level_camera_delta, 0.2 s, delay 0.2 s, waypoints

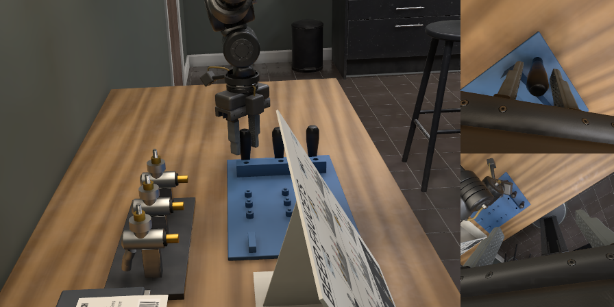R 98 41 1326, 0 100 0, 36 0 93, 110. L 6 499 1186, 0 100 0, 74 0 68, 42. Camera 552, -2 40 92, 100 5 0

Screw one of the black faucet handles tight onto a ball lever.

R500500500 L500497500500500500458
